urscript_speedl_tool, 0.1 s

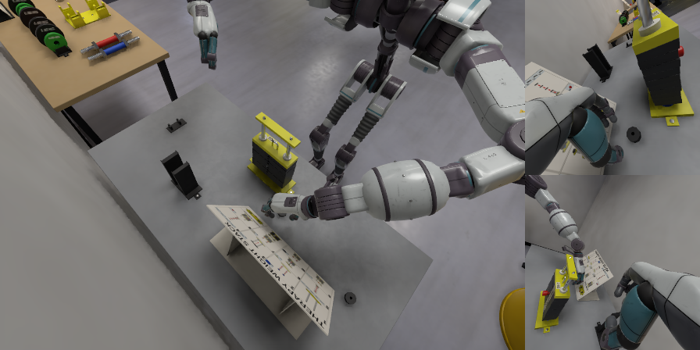R -141 491 676, 3 95 -31, 12 -31 -94, 27, tips 24 26 134, 25 91 135, 9 55 93. L 97 807 305, 0 100 0, 97 -1 -26, 50, tips 21 -23 153, 34 -93 154, 9 -93 154. Base. Camera 881, 3 87 50, 100 -3 0

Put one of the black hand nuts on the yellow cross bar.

speedl(in_tool([0.000, 0.000, 0.000, 0.00, 0.00, 0.00]), a=5) # right
rq_move(197) # right
set_thumb([0.000, 0.000, 0.000]) # right
set_index([0.000, 0.000, 0.000]) # right
set_middle([0.000, 0.000, 0.000]) # right
speedl(in_tool([0.101, -0.007, 0.048, 0.00, 0.00, 0.00]), a=5) # left
rq_move(148) # left
set_thumb([0.000, 0.000, 0.000]) # left
set_index([0.000, 0.000, 0.000]) # left
set_middle([0.000, 0.000, 0.000]) # left
set_base([0.000, 0.000, 0.00])
